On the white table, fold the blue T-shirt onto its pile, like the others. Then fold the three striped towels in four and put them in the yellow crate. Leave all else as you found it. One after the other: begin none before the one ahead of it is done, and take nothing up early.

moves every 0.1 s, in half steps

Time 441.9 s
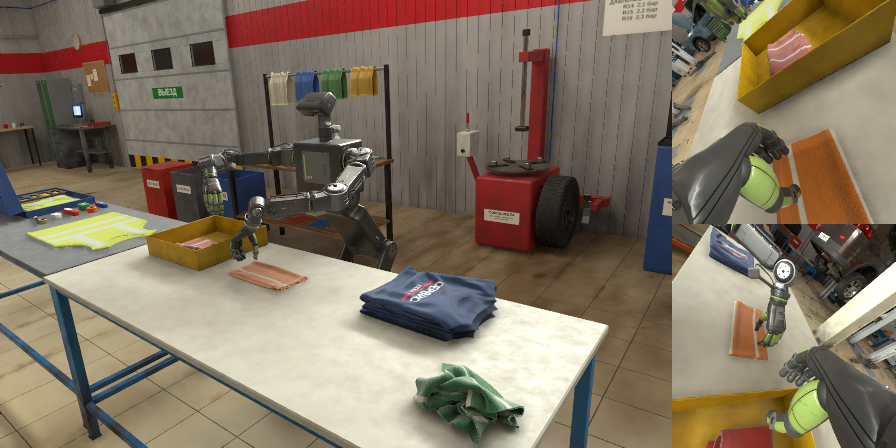C516 R372624751505600491532490406050t515514624i521580625m504579625r487580622l472582609e363587852 L406659703510599494588488454045t514483624i521424626m504423625r487422622l472420609e496605703

R484484531494474501500 L469514534502530501500
R484484531494474498500 L469514534502530501500
R484484528494474498500 L472516531500528503500
R493488518497478500500 L485520518500516503500
R501494506500486500500 L498522506
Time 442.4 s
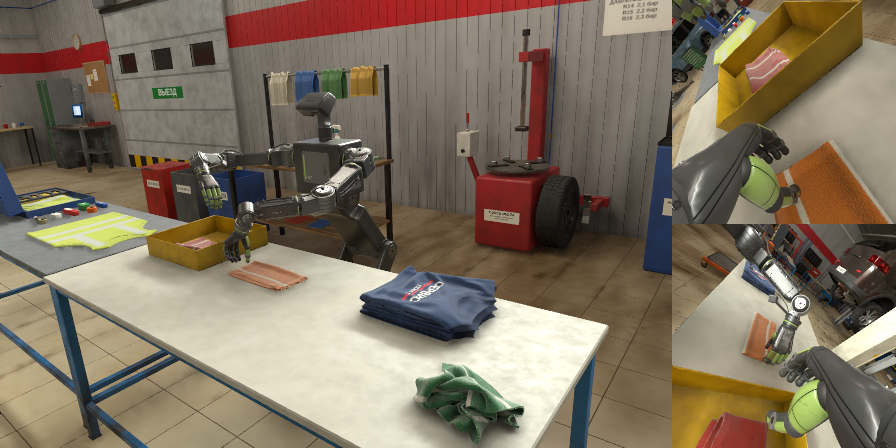C516 R368621758508599488551486415050t515514624i521580625m504579625r487580622l472582609e364588856 L398664710508599493576490436045t514483624i521424626m504423625r487422622l472420609e484608710

R504496498502488501500e497494485 L504524498
R504498498502490501500 L504524498500500500500e492504506
R503498500500494500500 L503514500e492498506
hold
hold
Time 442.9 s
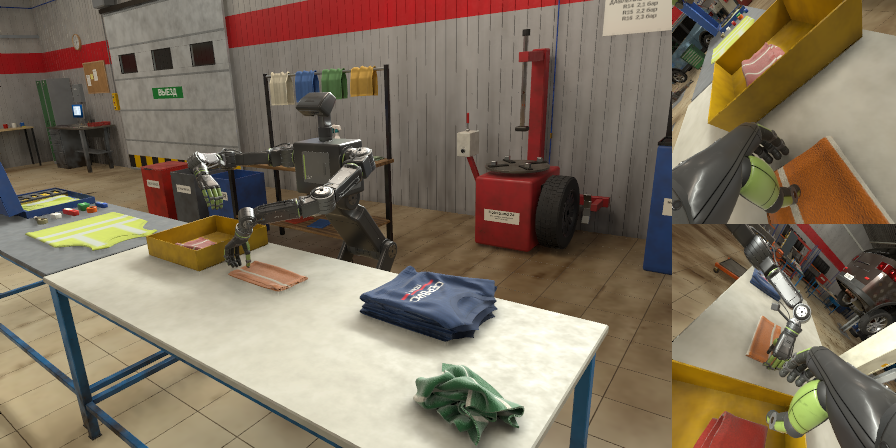C516 R368621757509599489556486419050t515514624i521580625m504579625r487580622l472582609e363587854 L398668710508599494576490436045t514483624i521424626m504423625r487422622l472420609e484609711

hold
hold
hold
R506496499
L504496498
R504496498
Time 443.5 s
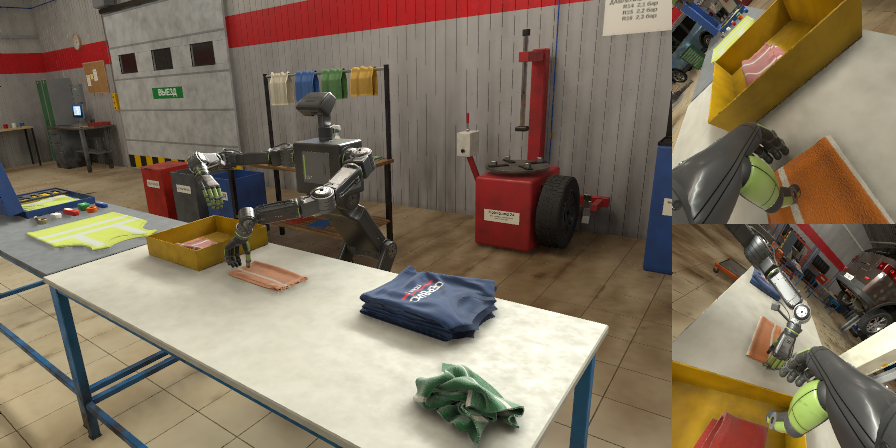C516 R368621757509599489556486419050t515514624i521580625m504579625r487580622l472582609e363587854 L398668710508599493576490436045t514483624i521424626m504423625r487422622l472420609e484609711

hold
R503498500
hold
L504502501
L504508501
L503514500
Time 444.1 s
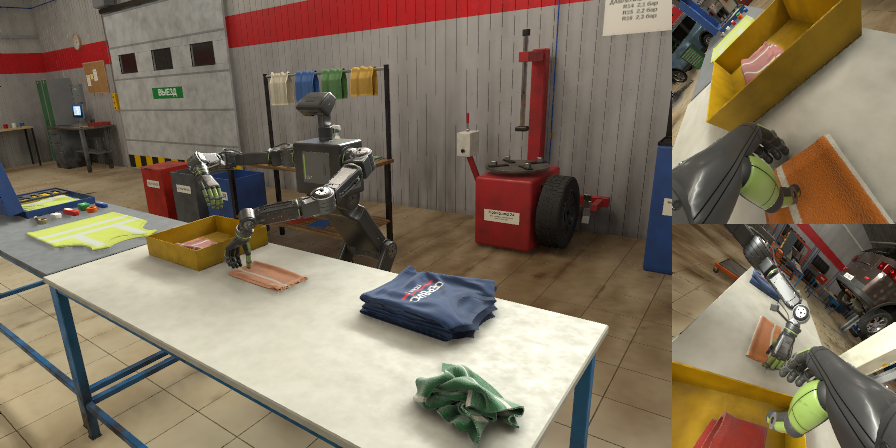C516 R368621757509599489556486419050t515514624i521580625m504579625r487580622l472582609e363587854 L399670709508599493576490436045t514483624i521424626m504423625r487422622l472420609e484610711

L502516501
L503512503
L504506501
Lt501500500i501498500
hold
hold
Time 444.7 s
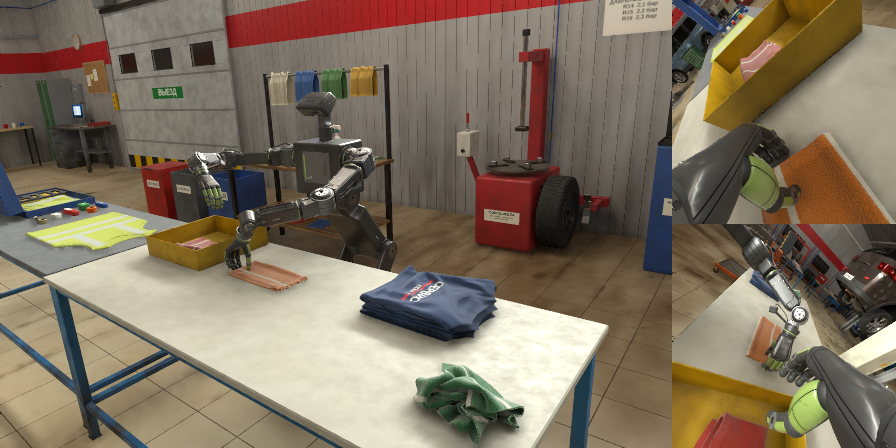C516 R368621757509599489556486419050t515514624i521580625m504579625r487580622l472582609e363587854 L398671709507600494576490436045t515484624i521424625m504423625r487422622l472420609e483611712

L506504499t500495500i500504500m500505500r500505500l500506500
L510504498
L511504496t500495500i500505500m500505500r500505500l500505500
L511504496t500496500i500505500m500505500r500505500l500505500
L511504496t500496500i500505500m500505500r500505500l500505500
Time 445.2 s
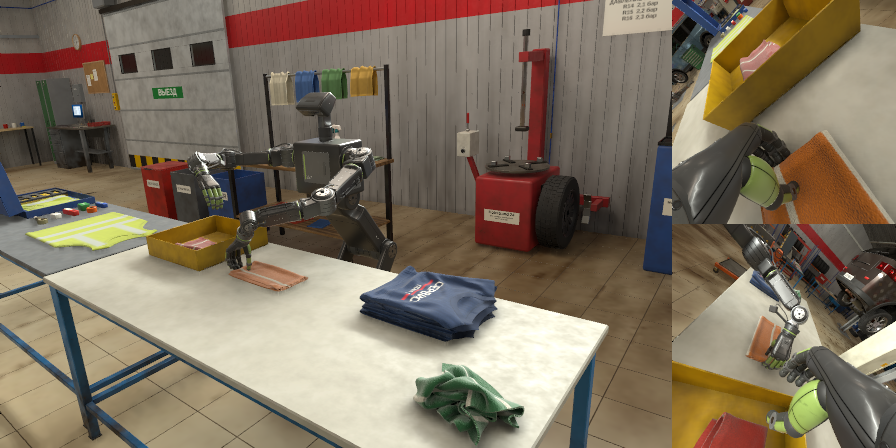C516 R368621757509599489556486419050t515514624i521580625m504579625r487580622l472582609e363587854 L399671709508600494576490436033t515478624i521429625m504430625r487430622l472429609e484611711

L509504495t500496500i500505500m500505500r500506500l500505500
L509504495t500496500i500505500m500505500r500506500l500505500
L512504495t500496500i500505500m500505500r500506500l500505500
L512504495t500496500i500505500m500506500r500506500l501505500
L509504495t501496500i500505500m500506500r500506500l501505500
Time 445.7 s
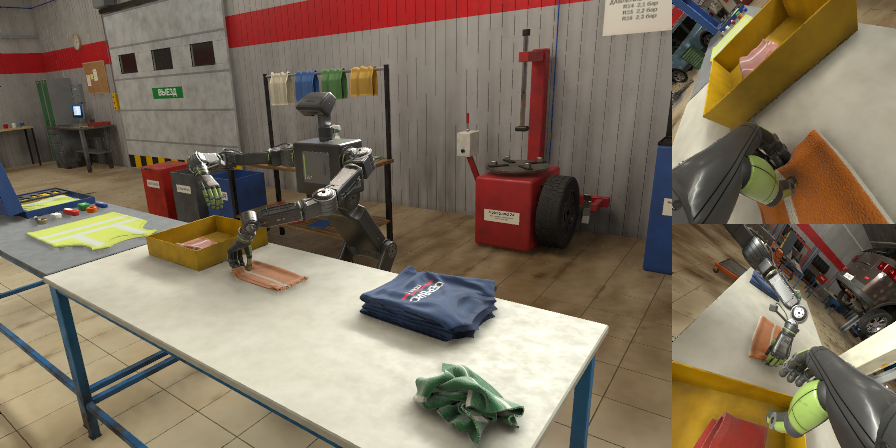C516 R368621757509599489556486419050t515514624i521580625m504579625r487580622l472582609e363587854 L401672708508599493576490436019t515472624i521437626m504438626r487439622l472437609e485611710

L509504495t500497501i500505500m500506500r500506500l500505500
L511502496t500497501i500506500m500506500r500506500l500505500
L511504496t500496500i500506500m500506499r500506500l500505500
L509504495t500495500i500506500m500507499r500506500l500505500
L511504493t500495500i500507499m500507499r500506499l500505500
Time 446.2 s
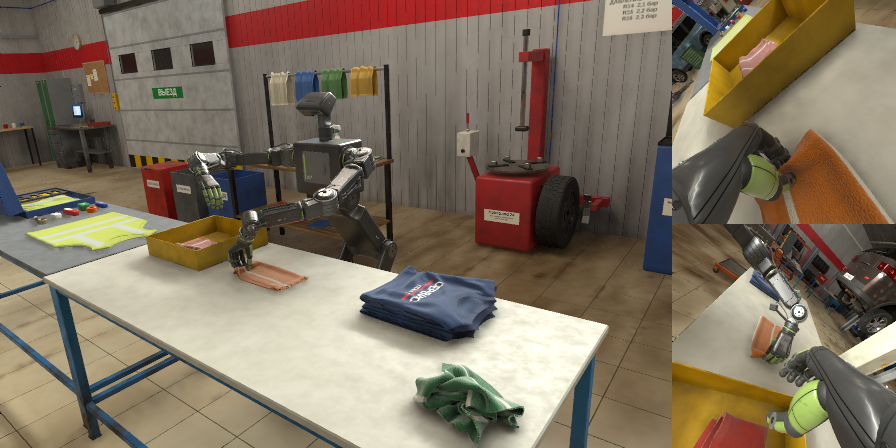C516 R368621757509599489556486419050t515514624i521580625m504579625r487580622l472582609e363587854 L402671707508599493576490436007t515466625i521443626m504445626r487448622l472445609e486611710

L512504495t500495500i500508499m500507499r500506499l500505500
Lt500499500i500508499m500508499l500505500
Li500508498
Lt501487496i499508497m501505497
Lt503471490i498513495m501508495
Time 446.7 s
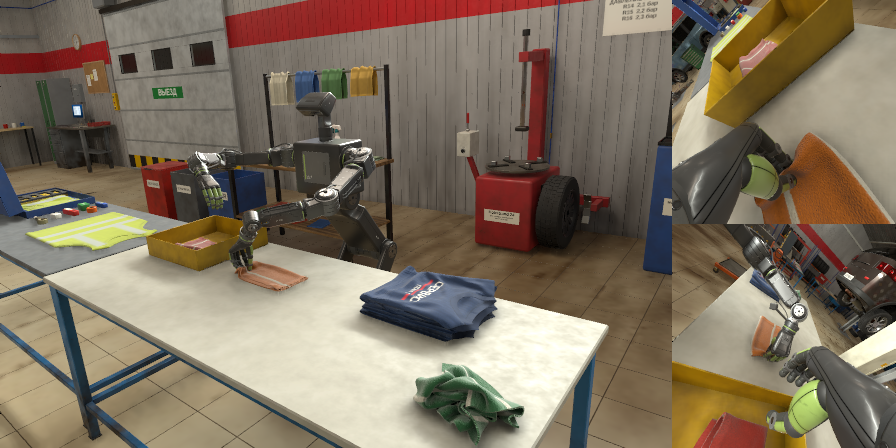C516 R368621757509599489556486419050t515514624i521580625m504579625r487580622l472582609e363587854 L403671706508599493576490436003t514468626i521450625m504450626r487453621l472451609e487611709

Lt505459482i497518491m501511493
Lt506457479i498520490m501512493
hold
hold
hold
hold
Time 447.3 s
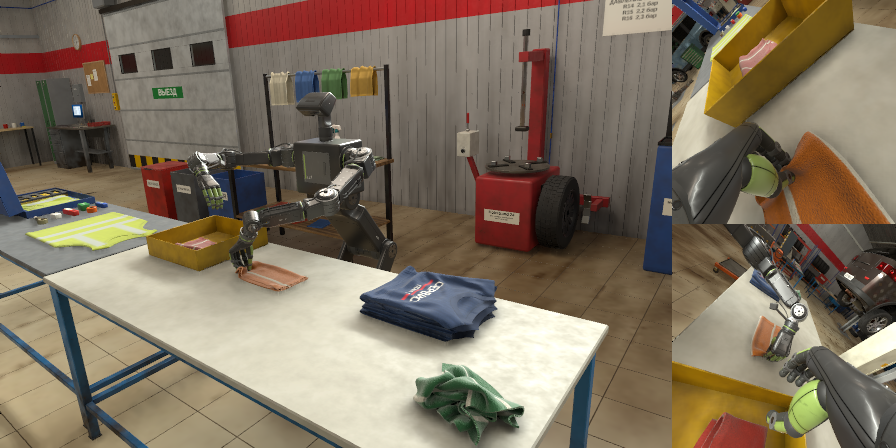C516 R368621757509599489556486419050t515514624i521580625m504579625r487580622l472582609e363587854 L403671706508599493576490436000t514464625i521448626m504450626r487453621l472451609e487611709

hold
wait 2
L508494496502500501500
L511482493503500505500
L514474493505500507500t506461480
L515470492506500505500
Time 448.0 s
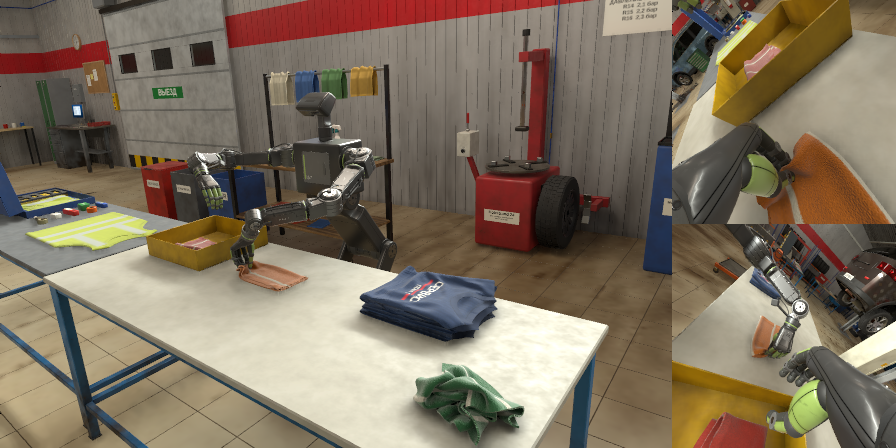C516 R368621757509599489556486419050t515514624i521580625m504579625r487580622l472582609e363587854 L404668705505600496576494436000t514463625i521448626m505450626r487453621l472451609e490611707

L515470492506500505500
L516472490505500507500
L516474490505500507500
L517476488505500504500
L517476488506500505500
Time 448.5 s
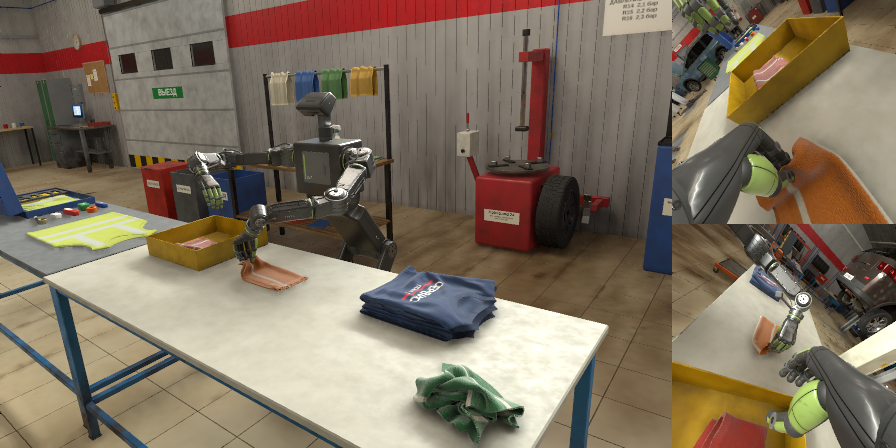C516 R368621757509599489556486419050t515514624i521580625m504579625r487580622l472582609e363587854 L408661702500600501576501435000t514463625i521448626m505450626r487453621l472451609e496610704

L517476486505500507500
L523478485505500507500
L527476480505500507500e526492488
L529478477506500508500
L529478477506500508500
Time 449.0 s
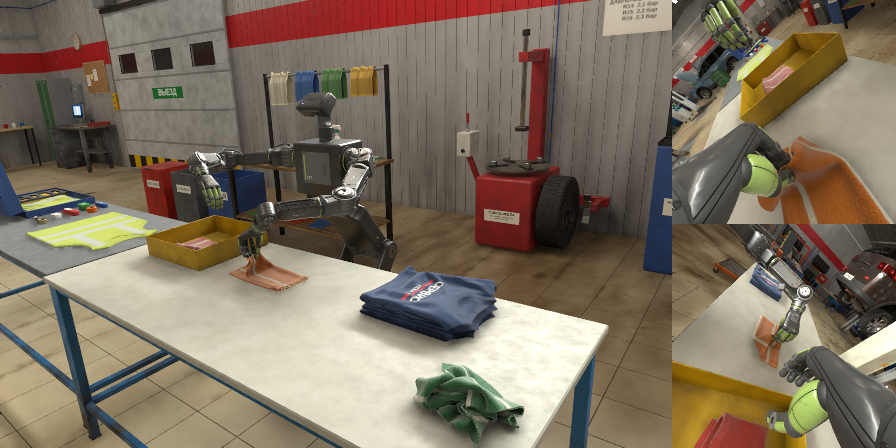C516 R368621757509599489556486419050t515514624i521580625m504579625r487580622l472582609e363587854 L414655696493600506576509436000t514463625i521448626m505450626r487453621l472451609e503609701

L531478479506500505500
L528478479506500505500
L517486488
L508496496502500501500
L502498501
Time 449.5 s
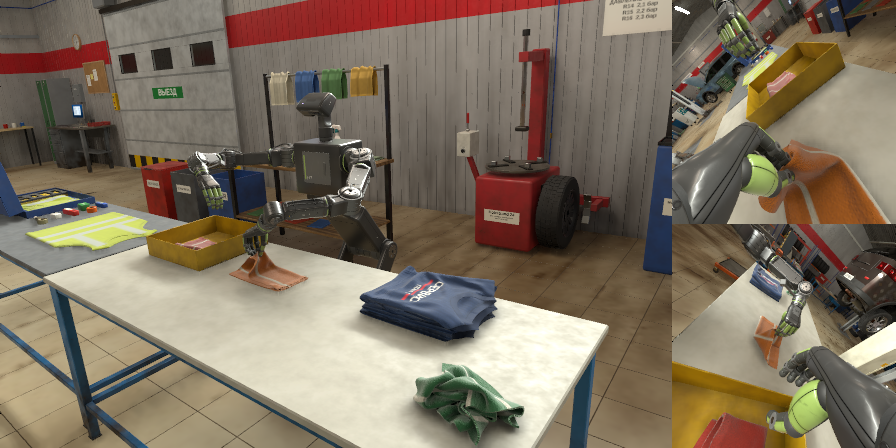C516 R368621757509599489556486419050t515514624i521580625m504579625r487580622l472582609e363587854 L418652693489599509576514436000t514463625i521448626m505450626r487453621l472451609e508609700

Li498523489
hold
hold
hold
L502498501
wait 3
L491506511497500497500
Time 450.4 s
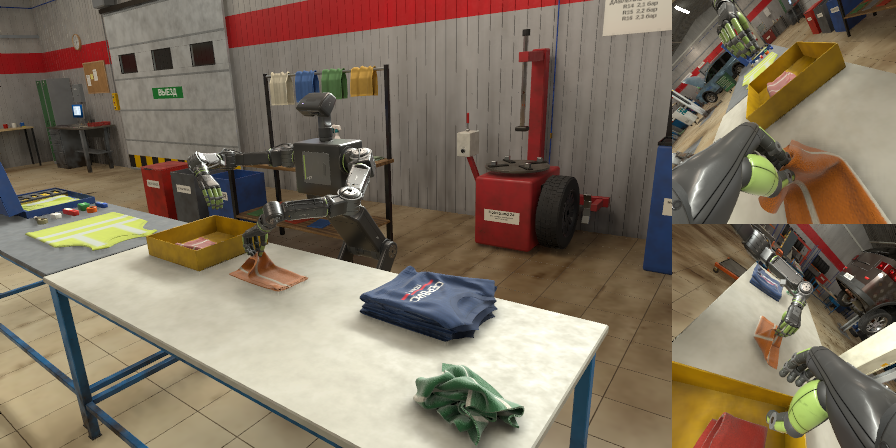C516 R368621757509599489556486419050t515514624i521580625m504579625r487580622l472582609e363587854 L418652693490599509576513436000t514463625i521448626m505450626r487453621l472451609e508609700

L482514519494500495500
L478516523494500495500
L479516522495500493500
L479516522494500492500
L478514521492500494500
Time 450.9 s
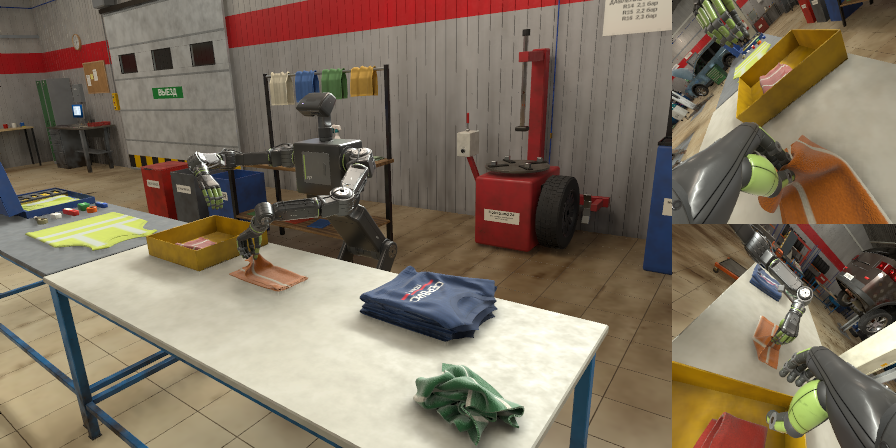C516 R368621757509599489556486419050t515514624i521580625m504579625r487580622l472582609e363587854 L411657699496600503576505436000t514463625i521448626m505450626r487453621l472451609e501609702

L483518517494500495500
L486520517497500495500
L487520515495500493500
L486520514494500495500
L486520514495500496500e471496510
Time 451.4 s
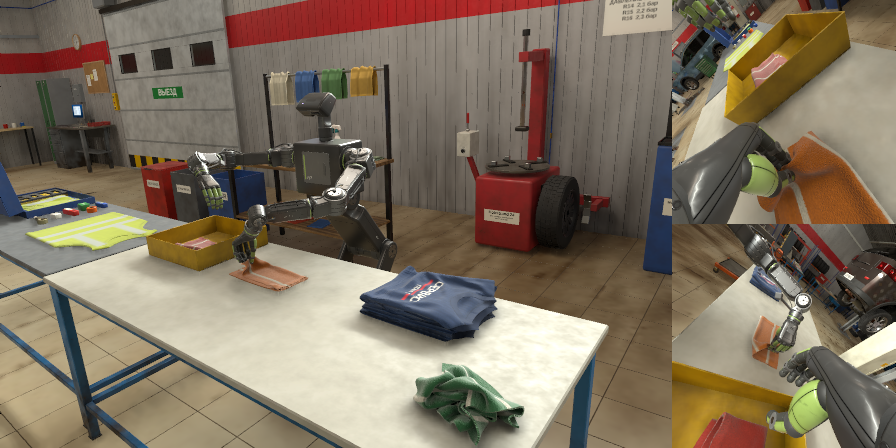C516 R368621757509599489556486419050t515514624i521580625m504579625r487580622l472582609e363587854 L406663703502600498576497436000t514463625i521448626m505450626r487453621l472451609e495610705

L486522517494500495500
L483524517492500494500
L480526517492500491500
L490516512
L498502506
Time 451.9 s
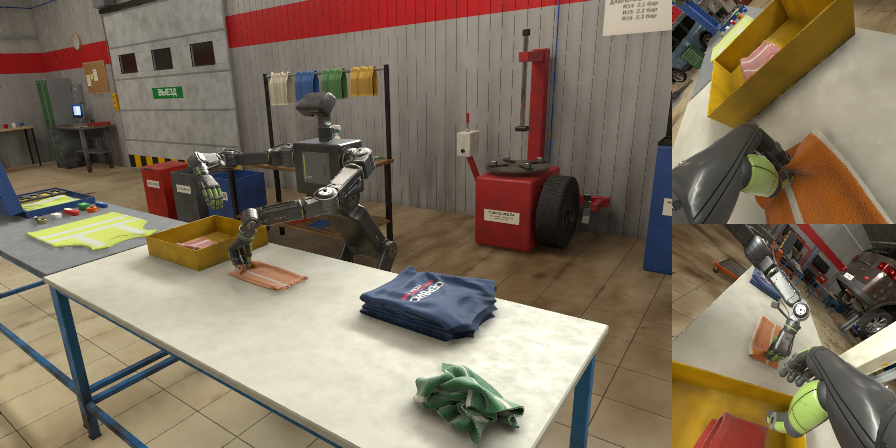C516 R368621757509599489556486419050t515514624i521580625m504579625r487580622l472582609e363587854 L402669707508599493576489436000t514463625i521448626m505450626r487453621l472451609e487610709

hold
hold
hold
L500498503t505466484i498518492m500508495r500497501l499498501
L497496503t502487494i499497500m499493499r499488502l497489502
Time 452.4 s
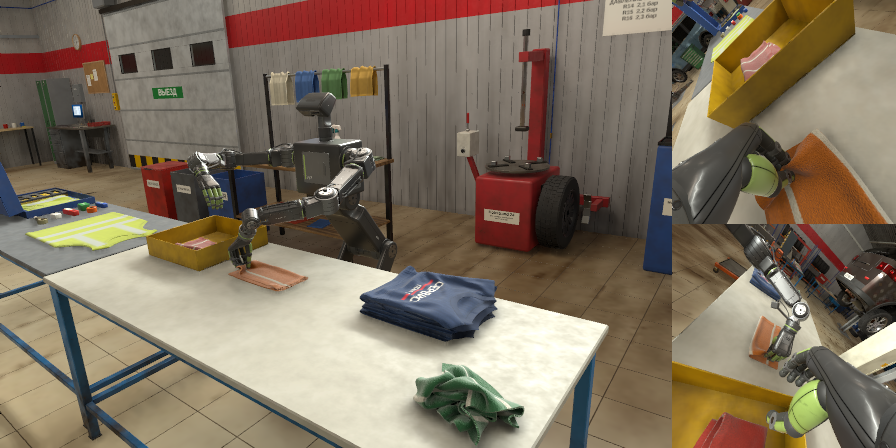C516 R368621757509599489556486419050t515514624i521580625m504579625r487580622l472582609e363587854 L402669707508599493576490436000t514463625i521448626m504450626r487451622l471449610e487610709

L496496505498500499500t501513500i500483501m499480501r499471502l499477501
L498494506t501525500i500475499m500477500r500473500l501475500
L499496504t500528500i500477497m501483499r501482499
L499496504t500514500i500487498m500488499r501492498l502491499
L499496504498500499500t500503500i500496500l501494499
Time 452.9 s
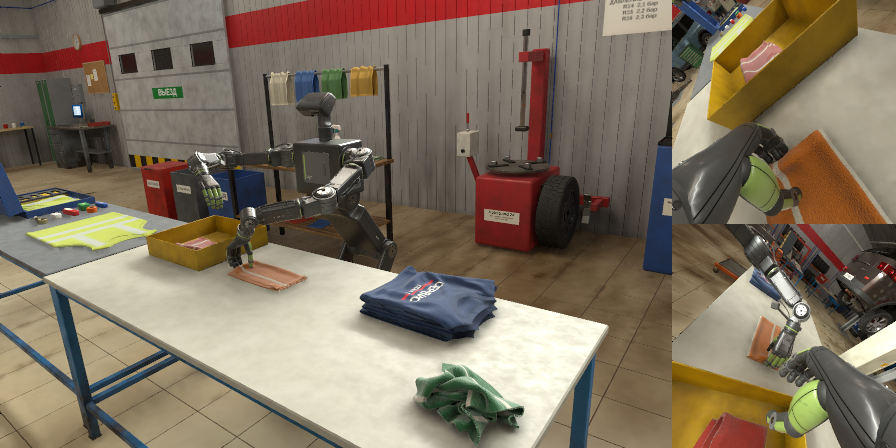C516 R368621757509599489556486419050t515514624i521580625m504579625r487580622l472582609e363587854 L400668708509599493576489436051t515487624i521420625m504422625r487421622l472421610e485609710

L498496506m500497500l501496499
L498496506
L497496503i500501500
L497496503498500499500
L498496506
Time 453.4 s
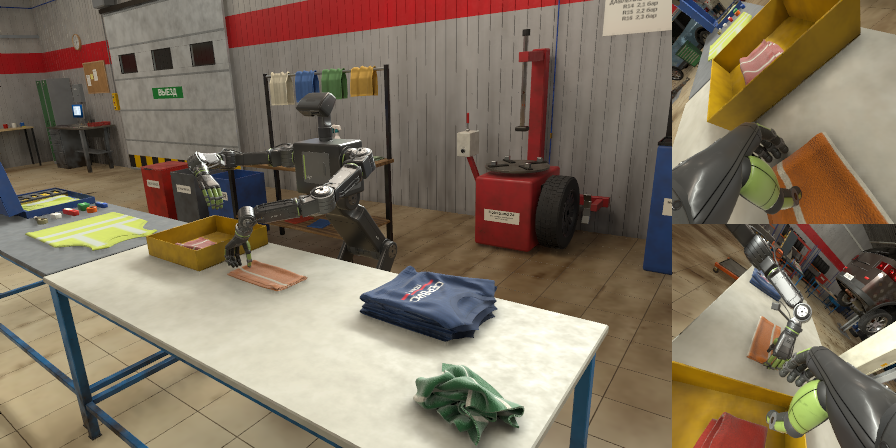C516 R368621757509599489556486419050t515514624i521580625m504579625r487580622l472582609e363587854 L399668709510599492576487436050t515486624i521421625m504421625r487420621l473418609e484608711

L498496506
L499496504
L498496506
L498496506498500499500
hold
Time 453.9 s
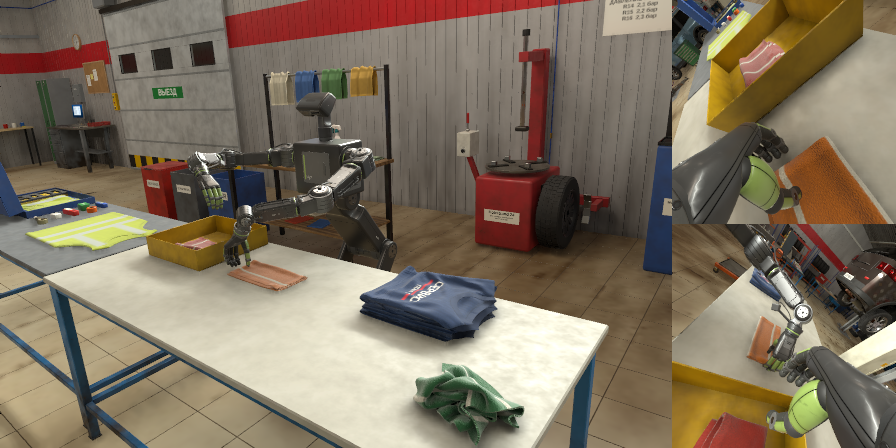C516 R368621757509599489556486419050t515514624i521580625m504579625r487580622l472582609e363587854 L398668710511599491576486436050t515486624i521421625m504421625r487420621l473418609e482608712

hold
hold
hold
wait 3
L506506499502500504500
L507516498503500505500
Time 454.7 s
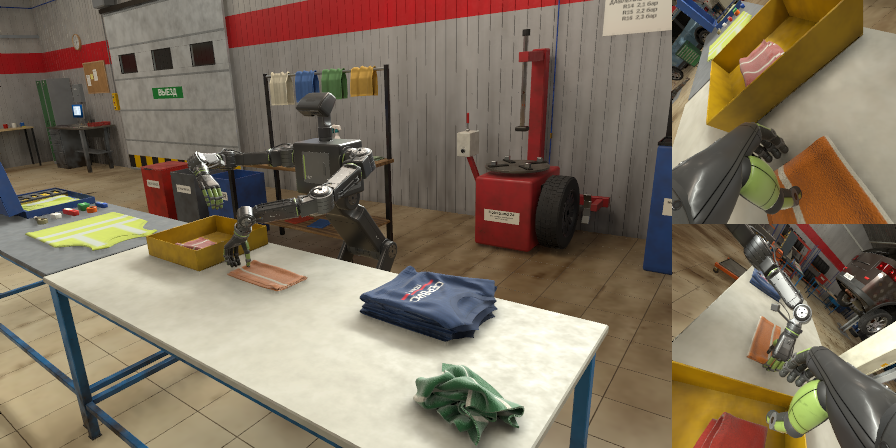C516 R368621757509599489556486419050t515514624i521580625m504579625r487580622l472582609e363587854 L398669710509599492576487436050t515486624i521421625m504421625r487420621l473418609e482609712

L508522496503500505500
L507518498505500504500
L506510499503500503500
hold
hold
hold
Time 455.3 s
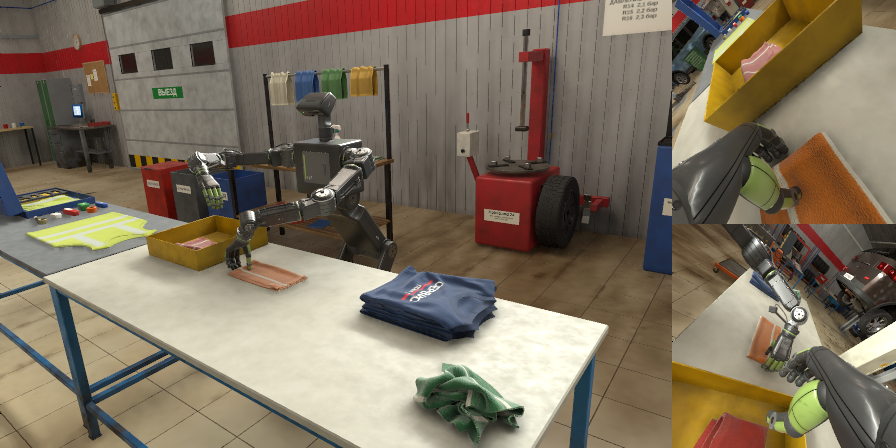C516 R368621757509599489556486419050t515514624i521580625m504579625r487580622l472582609e363587854 L398671710506600495576492436050t515486624i521421625m504421625r487420621l473418609e484611712

L506506499t500495500i500505500m500505500r500505500l500504500
L507508498497500497500
L509508495495500496500t500495500m500505500r500505500l500504500
L512508495497500495500t500496500i500505500m500504500r500505500l500504500
L514508493497500495500t500496500m500505500r500505500l500504500
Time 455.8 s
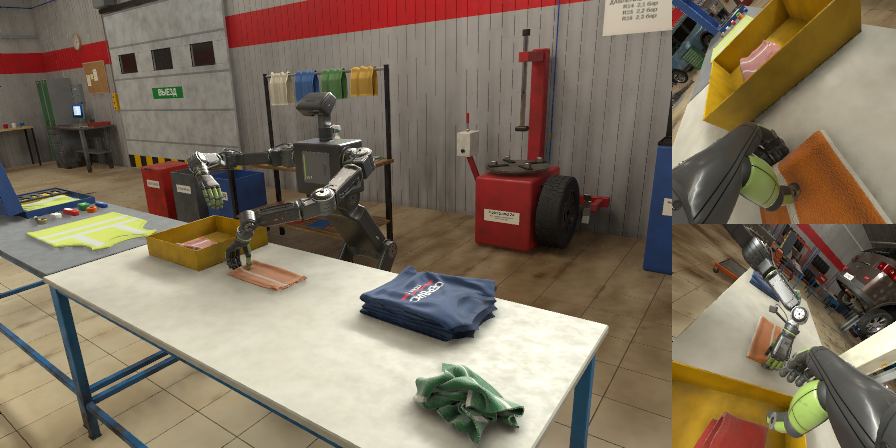C516 R368621757509599489556486419050t515514624i521580625m504579625r487580622l472582609e363587854 L399671709508599494576490436040t515480624i521424625m504428625r487428621l473424609e484611712

L511508493495500493500t500496500i500505500r500505500l500504500
L512508495t500496500m500505500r500505500l500504500
L512508495494500495500t500496500i500504500m500505500r500505500l500504500
L512508495494500495500t500496500i500504500m500505500r500505500l500504500
L512510492494500492500t500496500i500504500m500505500r500505500l500505500
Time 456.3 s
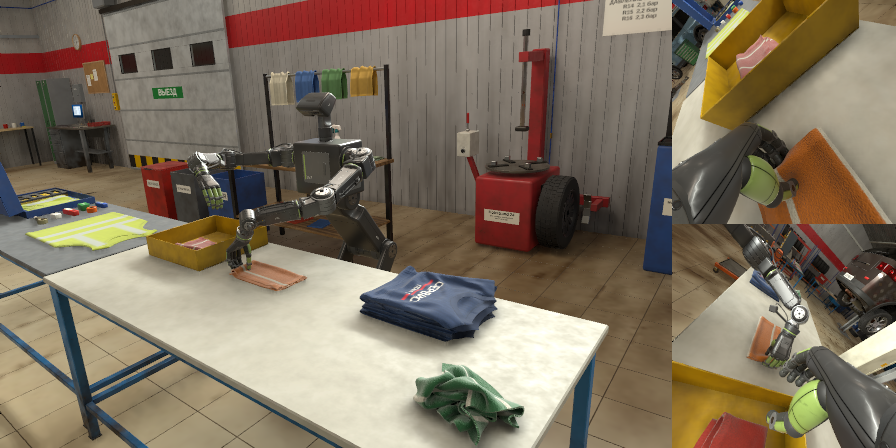C516 R368621757509599489556486419050t515514624i521580625m504579625r487580622l472582609e363587853 L400671708511599490576486436028t515475624i521428625m504435625r487435621l472430609e484610711

L512510492494500492500t500495500i500504500m500505500r500505500l500505500
L514510493492500491500t500495500i500504500m500505500r500505500l500505500
L514510493491500490500t500495500m500505500r500505500l500506500
L511510493491502490500t500495500i500503501m500505500r500505500l500506500
L511510493490500487500t500495500i500502501m500505500r500505500l500506500
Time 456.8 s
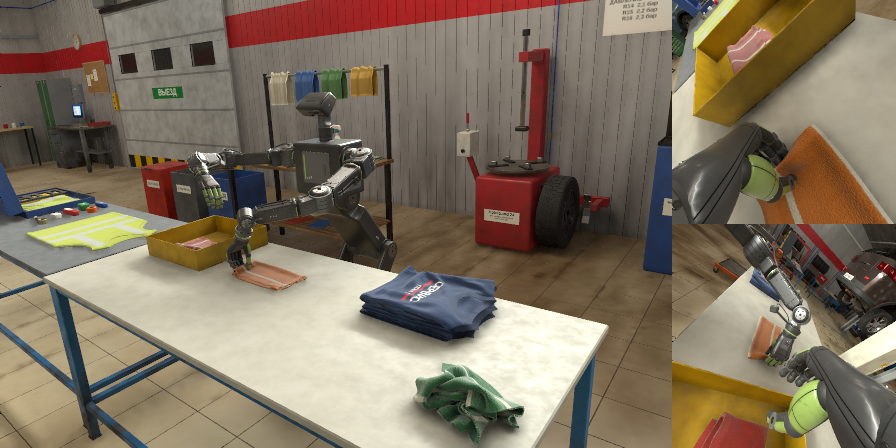C516 R368621757509599489556486419050t515514624i521580625m504579625r487580622l472582609e363587853 L401671707518597485574477437015t515469625i521435625m504442626r487443622l472440610e482608712

L511510493487500484500t500494500i500503501m500506500r500505500l500506500
L512512495486500483500t500493500i500503501m500506500r500505500l500506500
L512512495486500486500t500492499i500503501m500506499r500505500l500506500
L509510495492500491500t499496499i501503501m500507499r500506500l500506500
Li501503501m500503499
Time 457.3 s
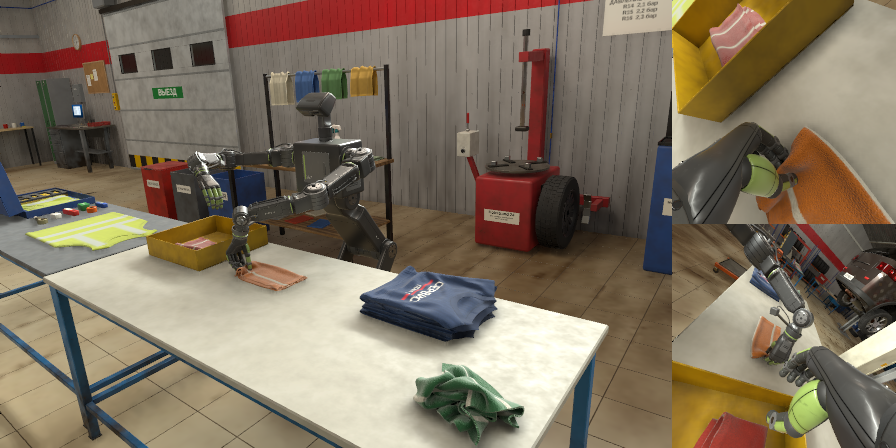C516 R368621757509599489556486419050t515514624i521580625m504579625r487580622l472582609e363587853 L402672706528593477571464440008t516468626i521444625m504447627r487451622l472449610e477606715

Li500503501
Li500504501
Li500504500
L507508498498500499500i500506499
Lt500484496m500504498
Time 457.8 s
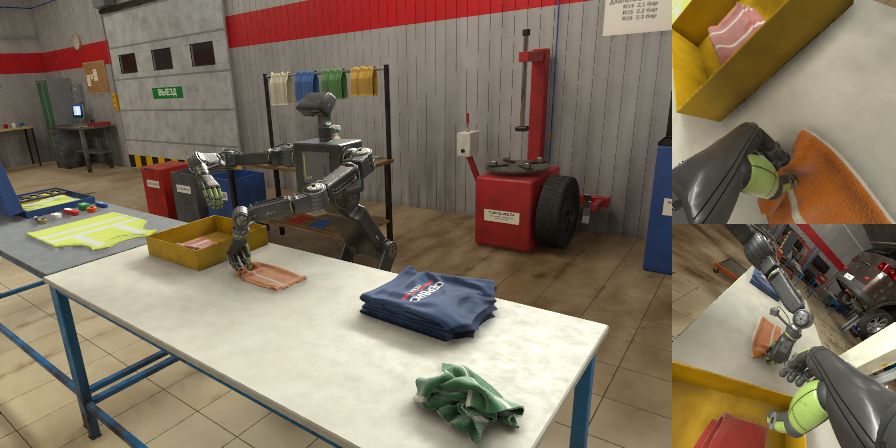C516 R368621757509599489556486419050t515514624i521580625m504579625r487580622l472582609e363587853 L402672706528593476571464440006t516470626i521450626m504448626r487453622l472450610e477606715

L508506499t501470489i499511495m501507496
Lt504458481i498517491m501510494
Lt504457479i498519490m501511494
hold
hold
L507496498503500503500
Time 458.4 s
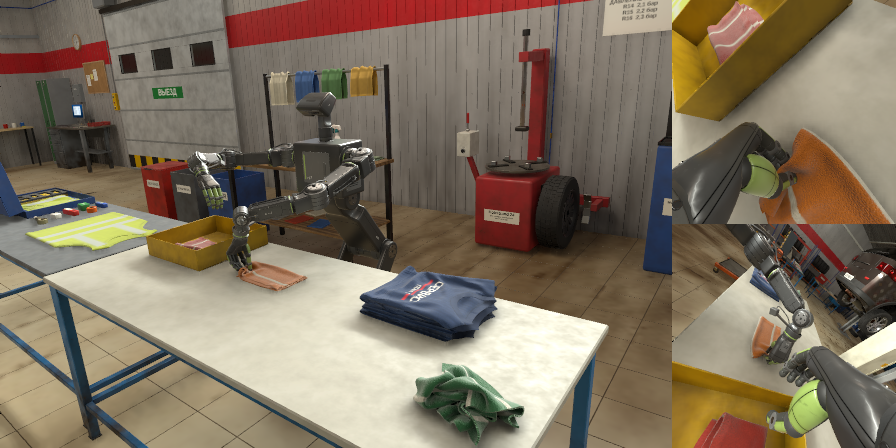C516 R368621757509599489556486419050t515514624i521580625m504579625r487580622l472582609e363587853 L403672706528593476571463440002t516467625i521449625m503449625r487453622l472450610e477606715

L511482493505500507500
L514472493508500509500e529490477
L514466493509500510500e526488478
L515466492509500510500
L515470492508500509500
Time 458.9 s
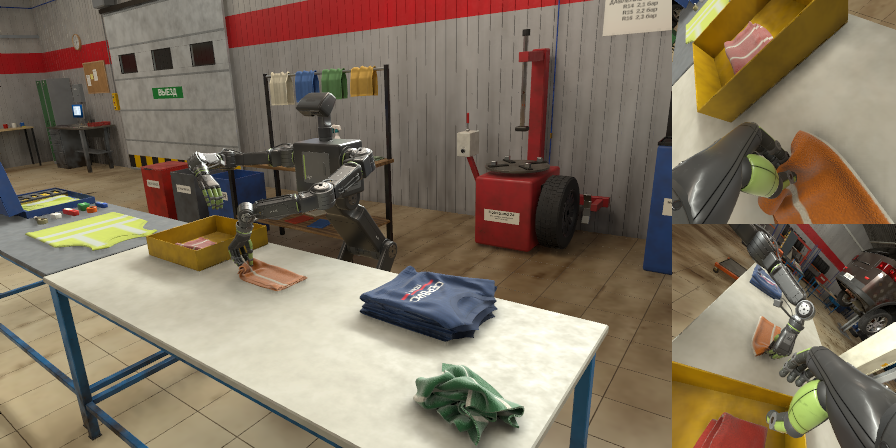C516 R368621757509599489556486419050t515514624i521580625m504579625r487580622l472582609e363587854 L405666704520596483574473438002t516465625i521448626m503449625r487453622l472450610e484604709

L516474490508500509500
L517476488508500509500
L519476487508500509500
L517476488508500509500
L523476485509500510500
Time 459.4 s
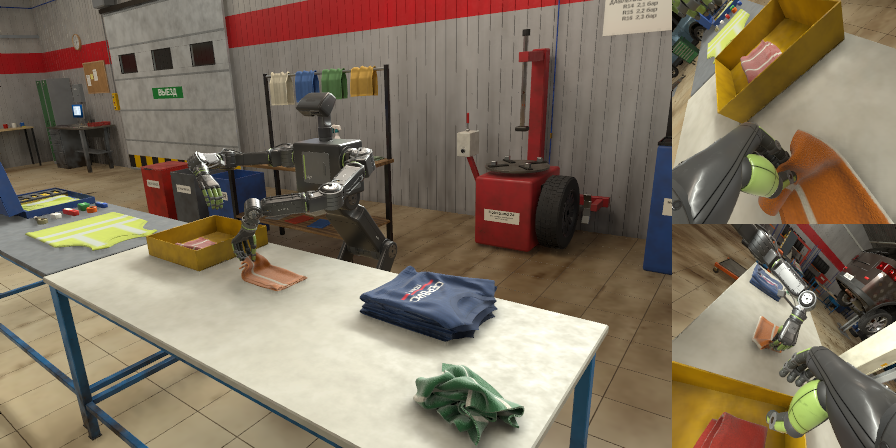C516 R368621757509599489556486419050t515514624i521580625m504579625r487580622l472582609e363587854 L409659701511599490575485436002t516465625i521448626m503449625r487453622l472450610e492604704

L527476480509500510500
L529478477509500510500
L530478476511498512500
L531478479511500512500
L531478479509500510500
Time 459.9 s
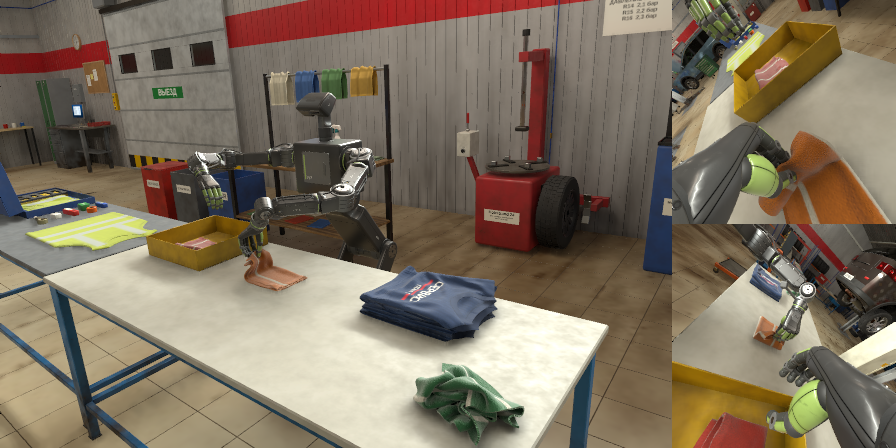C516 R368621757509599489556486419050t515514624i521580625m504579625r487580622l472582609e363587854 L416653695501600499576499435002t516464625i521447626m503449626r487453622l472450610e503606701

L521484484506500508500
hold
L504498501
hold
hold
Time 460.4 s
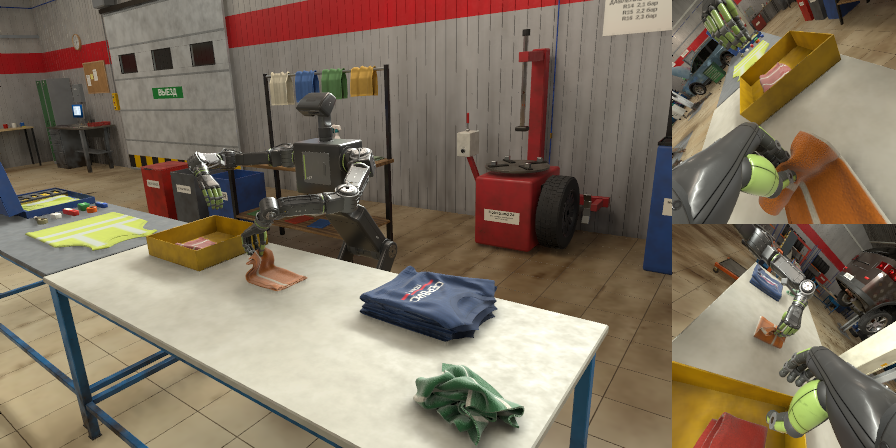C516 R368621757509599489556486419050t515514624i521580625m504579625r487580622l472582609e363587854 L418652693497600502576503435002t516464625i521447626m503448626r487453622l472450610e506606700

hold
hold
L513498490503500505500
L525496482505500509500
L532496477507498511500e531504494
L531496479508498512500e528504495
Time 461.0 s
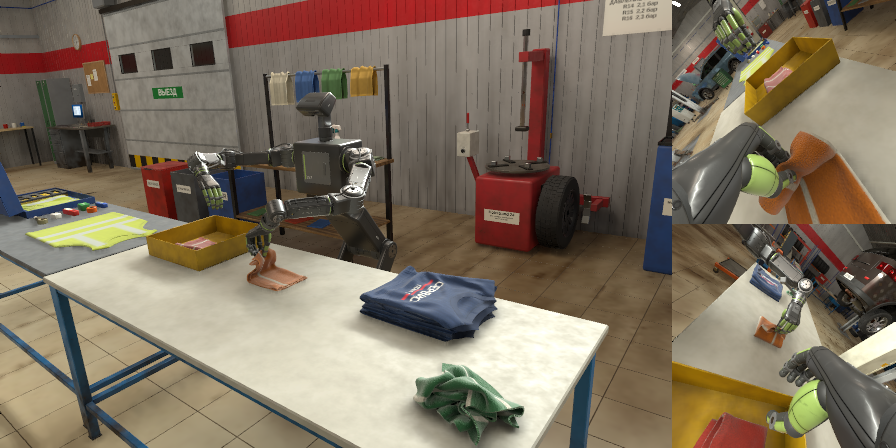C516 R368621757509599489556486419050t515514624i521580625m504579625r487580622l472582609e363587854 L423651689491599506576511436002t516464625i521447626m503448626r487453622l472450610e511607699

L530498476507500511500
L530498476507500511500
L529496477505500512500
L531498479507500511500
L531504479507500511500
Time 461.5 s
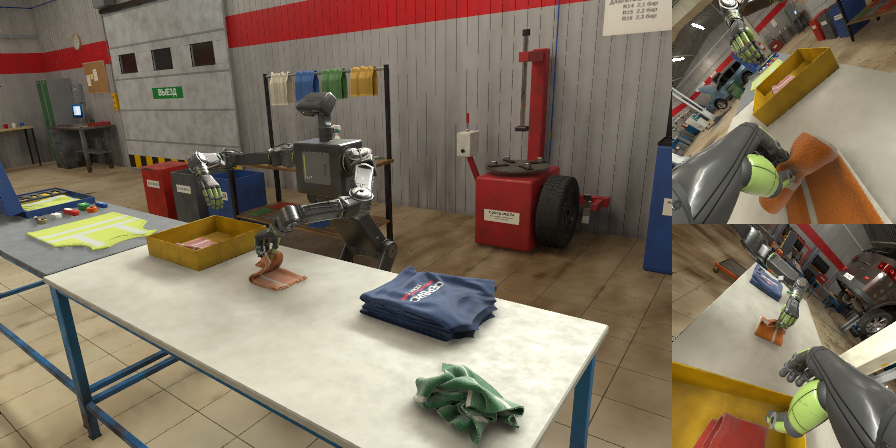C516 R368621757509599489556486419050t515514624i521580625m504579625r487580622l472582609e363587854 L430651683480597512574523437001t516464625i521446626m503448626r487453622l472450610e518610699

L529512477507498511500
L529516477505500509500
L530514476506500508500
L530514476506500508500
L531516479505500509500
